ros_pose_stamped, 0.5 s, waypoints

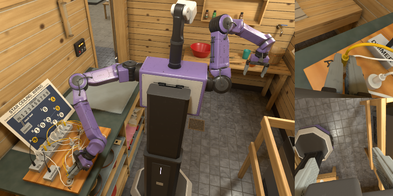R 348 -472 361, 0 0 -100, 0 -100 0, 94. L -427 423 88, -62 53 -58, 65 76 0, 11. Base. Camera -877 -84 1023, 76 19 -62, 24 -97 1
right_pose: {position: {x: 0.3482, y: -0.4723, z: 0.3606}, orientation: {x: 1.000, y: 0.000, z: 0.000, w: 0.000}}
right_gripper: {position: 0.0940}
left_pose: {position: {x: -0.4274, y: 0.4229, z: 0.0878}, orientation: {x: -0.307, y: -0.834, z: -0.158, w: 0.430}}
left_gripper: {position: 0.0106}
base: {forward: 0.0000, left: 0.0000, turn_left: 0.000}

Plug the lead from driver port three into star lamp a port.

right_pose: {position: {x: 0.3483, y: -0.4725, z: 0.3605}, orientation: {x: 1.000, y: 0.000, z: 0.000, w: 0.000}}
left_pose: {position: {x: -0.4313, y: 0.4262, z: 0.0734}, orientation: {x: -0.302, y: -0.837, z: -0.157, w: 0.428}}
left_gripper: {position: 0.0003}
base: {forward: -0.0002, left: 0.0000, turn_left: 0.000}
